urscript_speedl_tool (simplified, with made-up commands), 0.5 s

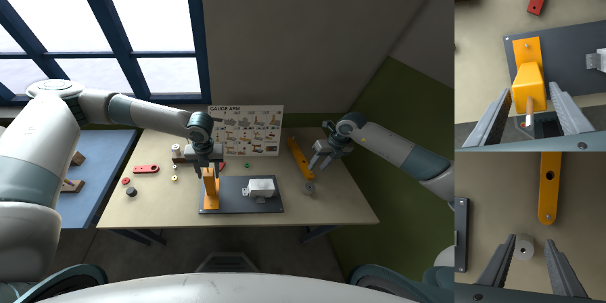R 420 596 399, 0 100 0, 100 0 2, 46. L -78 546 329, 0 100 1, 100 0 2, 60. Base. Head 0 50. Camera 736, 0 77 64, 100 0 0

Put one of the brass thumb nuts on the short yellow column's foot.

right: speedl(in_tool([0.000, 0.000, 0.000, 0.00, 0.00, 0.00]), a=5)
right: rq_move(164)
left: speedl(in_tool([0.052, -0.032, -0.154, 0.00, 0.08, 0.00]), a=5)
left: rq_move(136)
set_base([0.000, 0.000, 0.000])
set_head([0.00, 0.00])
